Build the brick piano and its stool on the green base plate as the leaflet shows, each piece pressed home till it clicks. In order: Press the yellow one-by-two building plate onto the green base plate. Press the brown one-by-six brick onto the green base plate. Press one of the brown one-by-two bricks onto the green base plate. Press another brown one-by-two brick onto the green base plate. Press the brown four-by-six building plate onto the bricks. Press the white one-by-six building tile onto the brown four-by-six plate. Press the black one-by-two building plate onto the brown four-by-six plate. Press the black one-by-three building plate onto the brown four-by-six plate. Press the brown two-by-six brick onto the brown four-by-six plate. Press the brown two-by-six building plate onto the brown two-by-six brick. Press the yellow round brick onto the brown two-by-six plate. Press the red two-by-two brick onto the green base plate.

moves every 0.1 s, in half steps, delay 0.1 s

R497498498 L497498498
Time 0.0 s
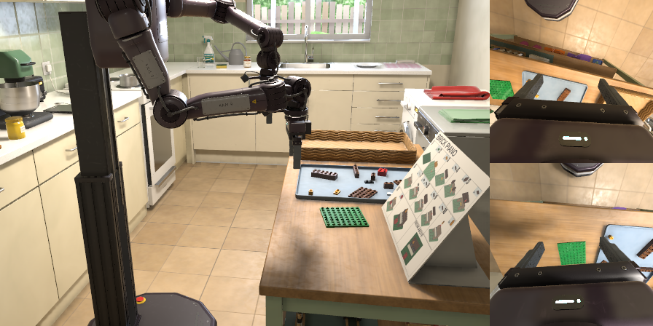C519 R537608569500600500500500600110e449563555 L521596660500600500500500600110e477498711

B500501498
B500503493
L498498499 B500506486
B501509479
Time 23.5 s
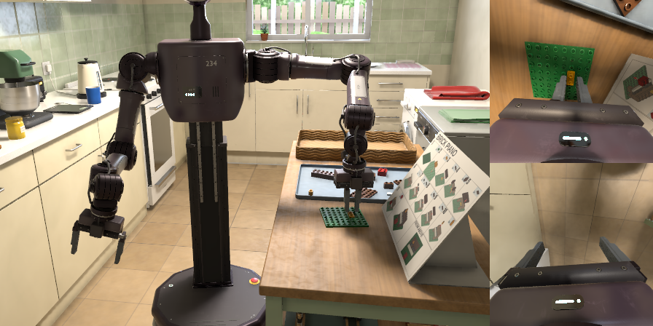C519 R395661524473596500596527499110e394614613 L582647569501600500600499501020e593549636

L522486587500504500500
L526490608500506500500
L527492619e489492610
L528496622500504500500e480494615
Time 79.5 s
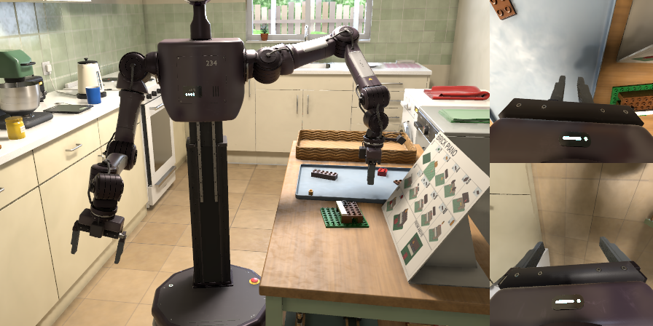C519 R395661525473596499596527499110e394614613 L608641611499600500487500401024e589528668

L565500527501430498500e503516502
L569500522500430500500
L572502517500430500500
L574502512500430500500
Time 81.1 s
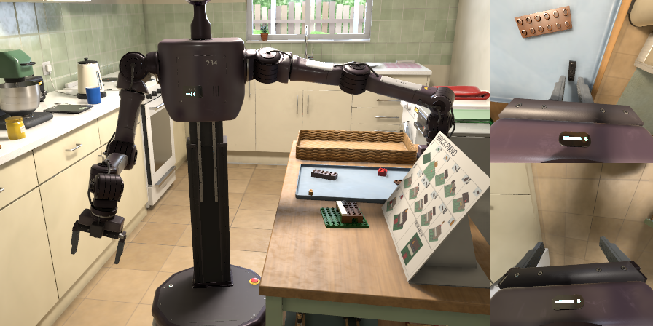C519 R395661524473596500596527499110e394614613 L660644612500600500600500491024e592555636

L498498503e500498493
Le499500494
hold
hold
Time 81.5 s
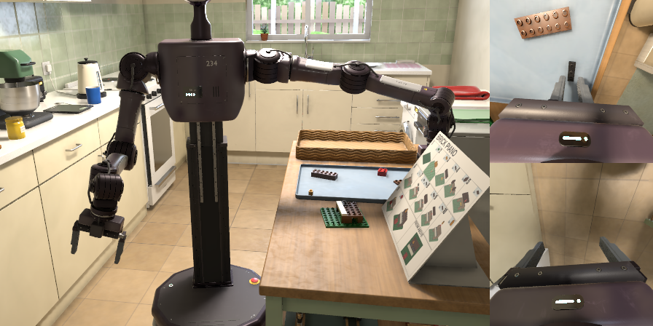C519 R395661524473596499596527499110e394614613 L660644612500600500600500491024e592554636

hold
hold
L492496504
hold
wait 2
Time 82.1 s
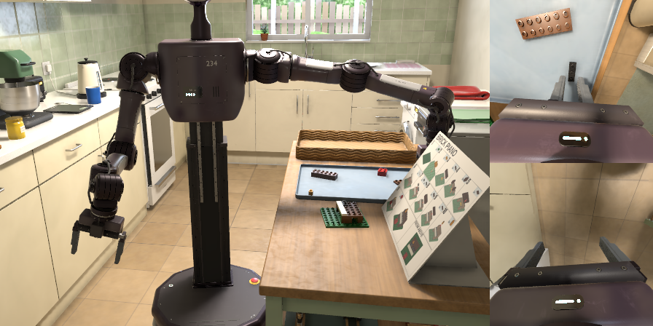C519 R395661524473596499596527499110e394614613 L660644613500600500600500491024e593554638

hold
L496506502
L496516502
L494524501
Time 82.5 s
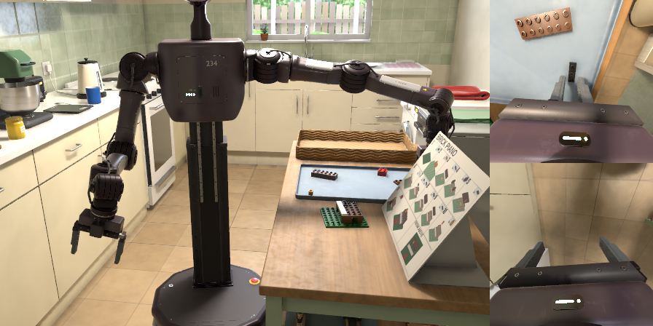C519 R395661524473596499596527499110e394614613 L660645613500600500600500491024e593554637

L494528501
L496522502
L496512502500502500477e498508486
Le496502495
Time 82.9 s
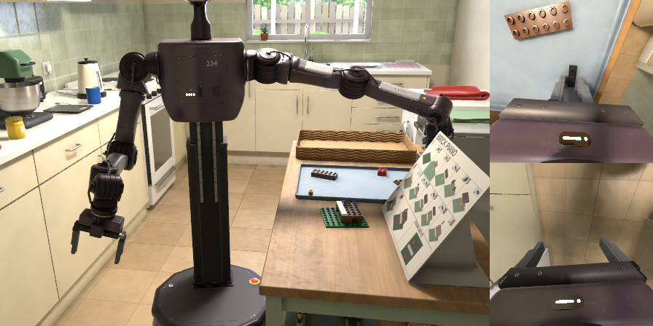C519 R395661524473596499596527499110e394614613 L660651613500600500600500490024e591558633

hold
hold
hold
hold
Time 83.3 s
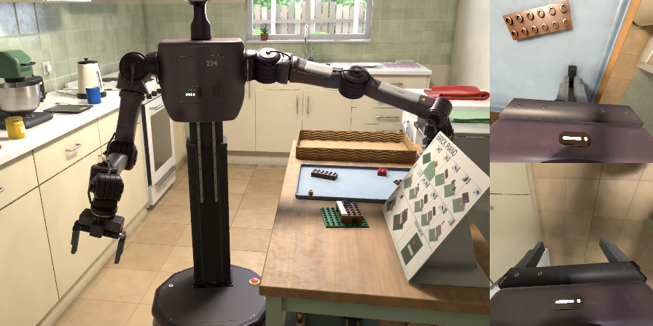C519 R395661525473596499596527499110e394614613 L660651613500600500599500490009e591558633

hold
L496486502
L493472502
L488456503
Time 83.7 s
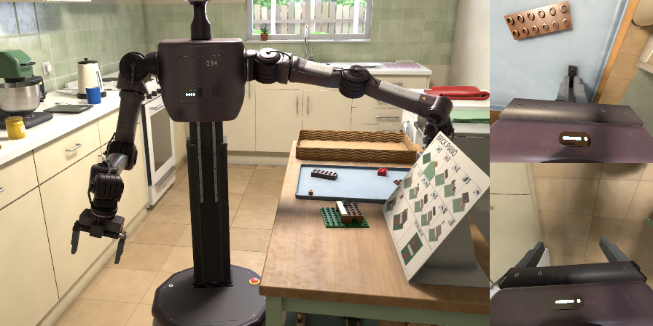C519 R395661524473596500596527499110e394614613 L660649612500600500599500490009e592558633

L478450506
L462462506500498500500
L448480506
L433490502
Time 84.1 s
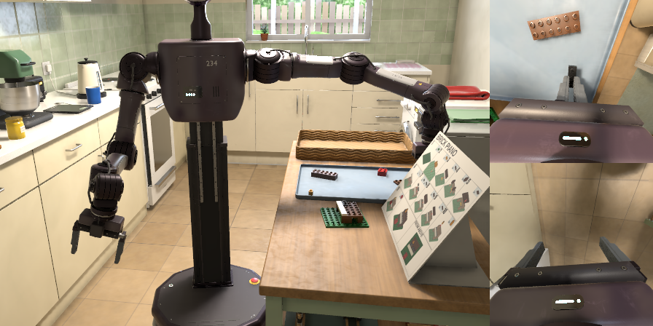C519 R395661525473596499596527499110e394614613 L655641613500600501600500491009e594548647

L413494499499498502500
L398496495
L389496488499498502500
L385498480499498502500
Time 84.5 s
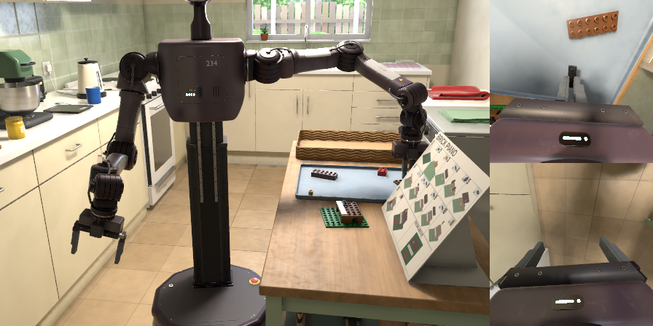C519 R395661525473596500596527499110e394614613 L635640612500600500600500492009e592540663

L387498469500498500500
L392496460500498500500
L399496451499498502500
L407496444499496502500
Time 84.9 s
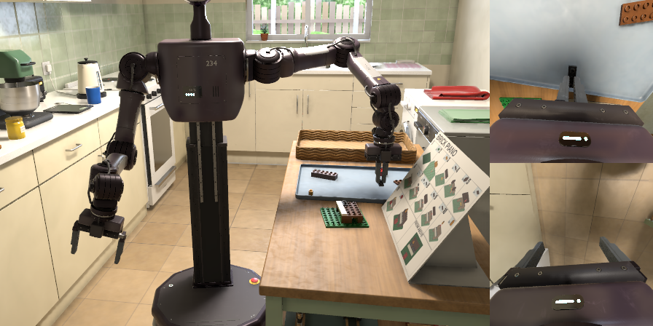C519 R395661524473596500596527499110e394614613 L611639605501600500600499494009e591537668

L414496434
L419498425502498501500
L424498414502498501500
L432496405500498500500
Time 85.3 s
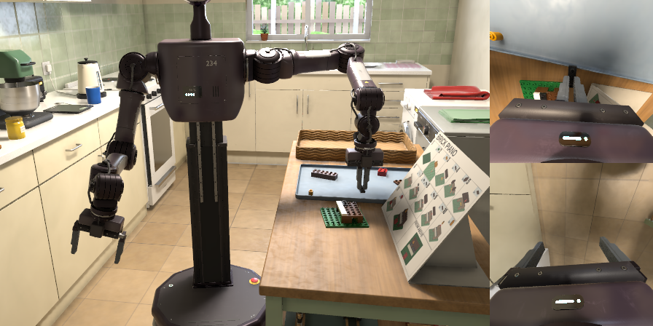C519 R395661524473596499596527499110e394614613 L591639586500600500600500497009e594544655

L440496401500496500500
L446496403
L458498417498498499500e488528413
L471498435e486516429
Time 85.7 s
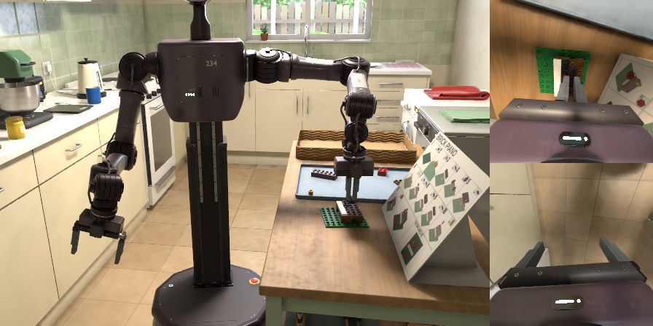C519 R395661524473596499596527499110e394614613 L580639567500600501600500499009e593551639

L485502461e490508454
L492508484
L496506495
L497504500
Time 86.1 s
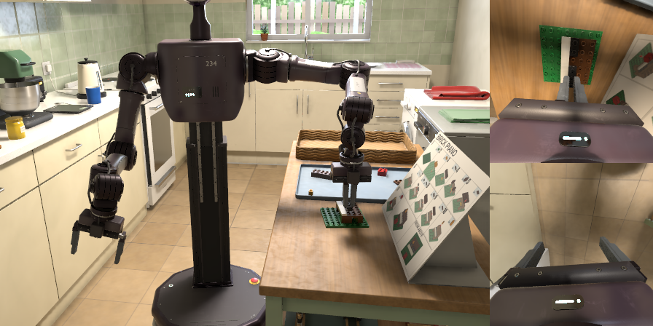C519 R395661524473596499596527499110e394615613 L577640559500600500600500499009e591553629

hold
hold
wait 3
L502498501
hold
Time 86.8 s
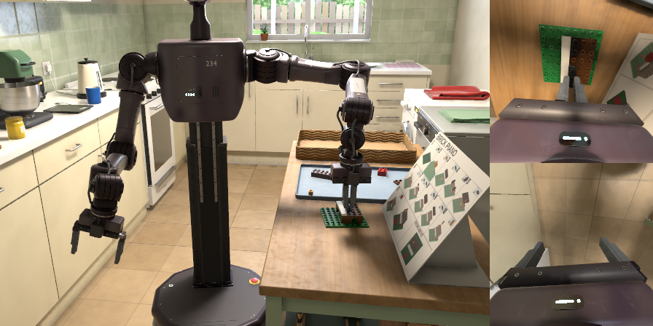C519 R395661524473596499596527499110e394615613 L577641559500600500600500499009e591553629

hold
hold
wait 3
L496502502
L496504502
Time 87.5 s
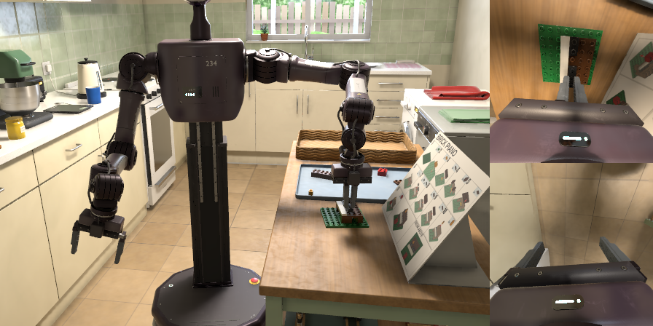C519 R395661524473596499596527499110e394615613 L577641559500600500600500499009e591553629

L499506502
L499506502
L499504502
L499504502
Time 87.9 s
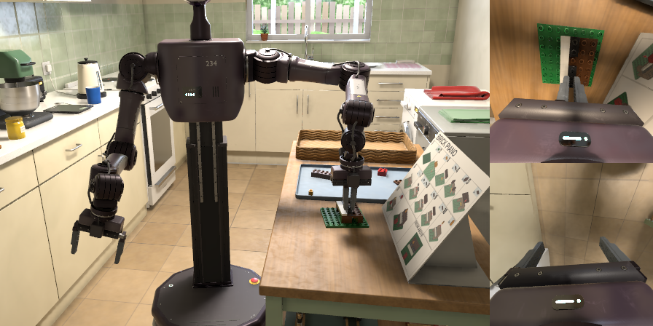C519 R395661524473596499596527499110e394615613 L577643559500600500600500499009e591554629

L499506502
L498508503500498500500
L498512503
L499514502
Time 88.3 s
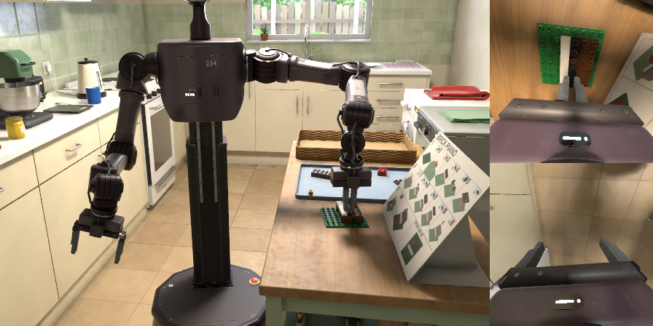C519 R395661525473596499596527499110e394615613 L577644559500600500600500500009e591554628

L498516503
L498518503
L498520503
hold
hold
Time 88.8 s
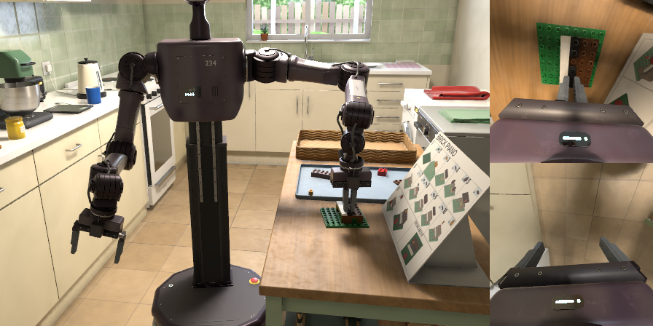C519 R395661525473596499596527499110e394614613 L577644559501600499600499500009e591554628

L498516503
L498514503
L498510503
L498508503
L498504503
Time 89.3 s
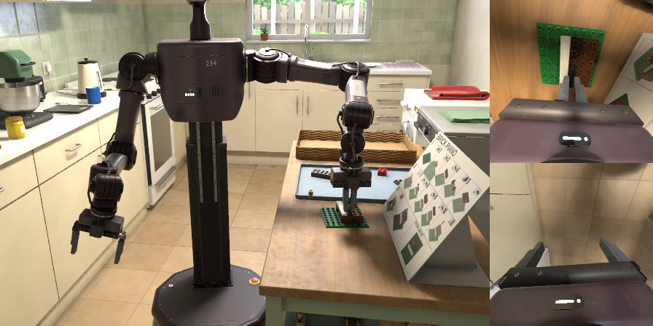C519 R395661524473596499596527499110e394614613 L577644559500600499600500500009e591554628

L498502503
L498500503
L498498503502500501511
hold
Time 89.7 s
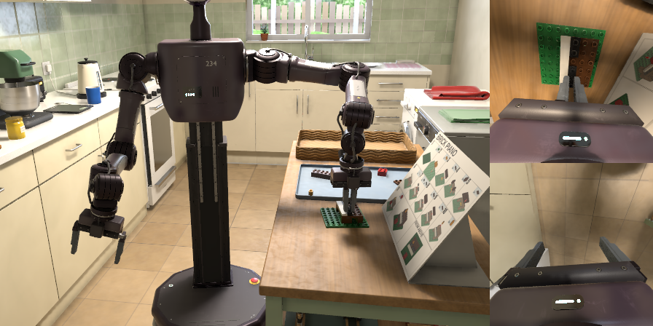C519 R395661524473596499596527499110e394615613 L577644559500600500600500500009e591554628

hold
hold
hold
hold
